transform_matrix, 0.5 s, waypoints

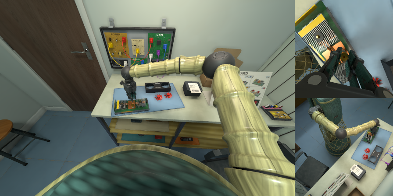R 623 293 88, 0 0 -100, 90 -43 0, 21. Camera 127 21 681, 65 18 -74, 27 -96 0
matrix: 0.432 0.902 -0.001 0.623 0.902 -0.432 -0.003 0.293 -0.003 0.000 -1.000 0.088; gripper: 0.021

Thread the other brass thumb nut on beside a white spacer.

matrix: 0.432 0.902 -0.001 0.622 0.902 -0.432 -0.003 0.294 -0.003 0.000 -1.000 0.080; gripper: 0.016
